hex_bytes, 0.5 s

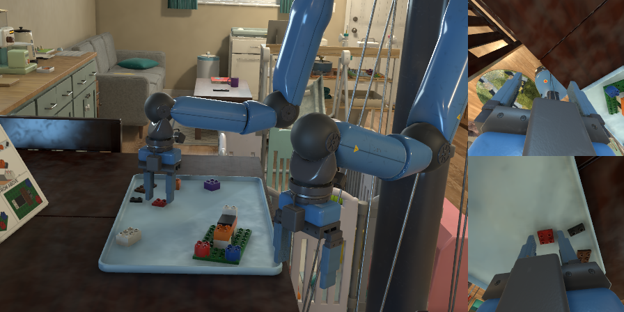R -164 518 1328, 0 100 0, -96 0 28, 45. L 134 447 848, 0 100 0, -64 0 77, 94. Base. Camera 547, 1 29 96, 100 -4 0

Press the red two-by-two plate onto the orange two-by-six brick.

801800863800800800861800800800800800800000800800800
